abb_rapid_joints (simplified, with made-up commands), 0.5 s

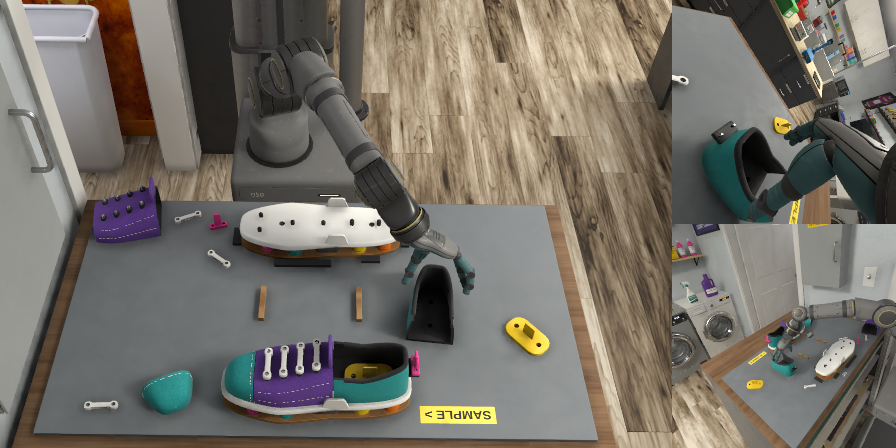R joints -18 37 9 61 25 54 -75, 563 295 960, 25 -2 -97, 11 99 0, 81, tips 13 -11 103, 18 89 104, 4 90 105. Torso joints 441. Base. Camera 1359 125 1997, -67 0 -75, -1 100 1
MoveAbsJ [-17.6,36.8,9.1,60.9,24.7,54.0,-74.7], v10, fine, tool0;
g_MoveTo 80.6;
Set_thumb [12.6,-10.5,103.1];
Set_index [17.6,89.0,104.3];
Set_middle [3.8,90.0,105.2];
Set_torso [441.5];
Set_base [0.0,0.0,0.0];

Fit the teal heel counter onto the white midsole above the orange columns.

MoveAbsJ [-16.6,37.4,10.3,66.7,25.9,48.4,-78.0], v50, fine, tool0;
Set_thumb [12.6,-10.9,103.0];
Set_index [17.7,90.4,103.9];
Set_middle [3.8,90.2,105.2];
